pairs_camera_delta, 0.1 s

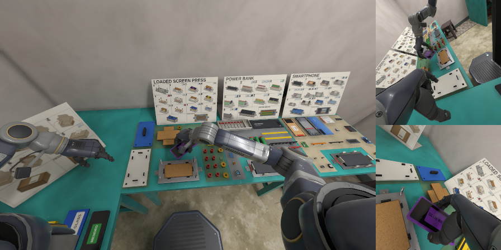R -18 111 659, -1 66 75, -68 -56 48, 65, tips 15 7 124, 24 87 126, 6 87 125, -10 43 55, -22 42 51. L -367 155 521, 0 65 76, -97 20 -17, 54, tips 15 0 124, 15 -94 125, 6 -44 74, -10 -40 66, -21 -40 59. Base. Camera 666, 0 -65 -76

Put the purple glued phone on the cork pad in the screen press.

R: position x=-8 y=+19 z=-17 rotation rx=-0.1 ry=+6.3 rz=+7.1 grip=-15 thumb thumb_x=+1 thumb_y=+21 thumb_z=-1 index index_x=-1 index_y=-11 index_z=+0 middle middle_x=+0 middle_y=-11 middle_z=-1 ring ring_x=+0 ring_y=+0 ring_z=+0 little little_x=+0 little_y=+0 little_z=+0 | L: position x=+0 y=+0 z=+0 grip=+1 index index_x=+0 index_y=+0 index_z=+0 middle middle_x=+0 middle_y=+0 middle_z=-1 ring ring_x=+0 ring_y=+0 ring_z=-1 little little_x=+0 little_y=+0 little_z=+0 | base forward=+0 left=+0 turn_left=+0.0
